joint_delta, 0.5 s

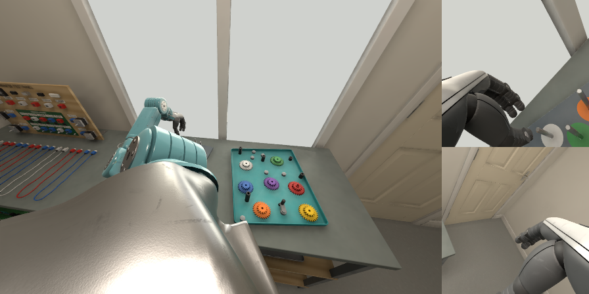R joints 120 26 -61 98 80 -114 66, 459 -111 506, 0 0 -100, 100 0 0, 96, tips 15 -12 123, 21 106 124, 4 106 125. L joints -34 37 82 84 52 -70 -7, 93 775 108, -1 0 -100, -56 -83 0, 28, tips 15 -25 124, 24 -68 125, 6 -68 126. Torso joints 314. Base. Head 71 42. Camera 93 79 577, 24 71 -66, 95 -32 0

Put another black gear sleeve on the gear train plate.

L598503308699324423793499t500500500i500500500m500500500 B500500500
